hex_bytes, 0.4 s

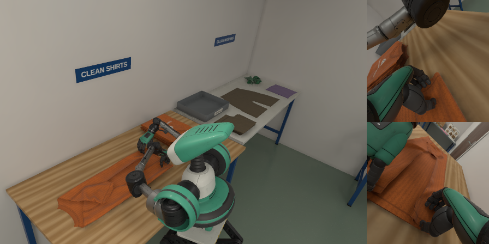R -130 1141 1469, -2 100 -1, -63 -2 -78, 36, tips 15 21 124, 21 73 125, 4 72 125, -12 73 121, -28 75 109. L 8 1146 1352, 1 100 0, -62 0 -79, 36, tips 15 -22 124, 21 -72 125, 4 -73 125, -12 -73 121, -28 -75 109. Base. Camera 1964, 6 51 86, 99 -11 0

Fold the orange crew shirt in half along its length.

8038038428037F98009E880C80080C80080080080080E7FF800800800800800800802802839800800800B0A8057AC7F87FD82C7FE80080080080083F8007FF83E800800800800
